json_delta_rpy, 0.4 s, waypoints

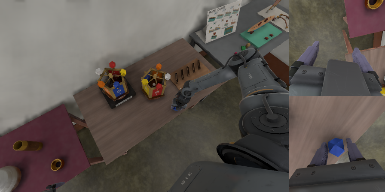R 258 -429 28, 1 0 -100, -83 -56 -1, 52. L 341 399 195, 1 0 -100, 82 -58 0, 94. Base. Camera 203 -41 956, 29 -28 -92, -69 -72 0

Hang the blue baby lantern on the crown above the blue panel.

{"right": {"position": {"x": -0.1, "y": 0.0, "z": 2.9}, "grip": 0.34}, "left": {"position": {"x": -0.2, "y": 0.2, "z": 0.1}}, "base": {"forward": -0.1, "left": -0.2, "turn_left": 0.0}}
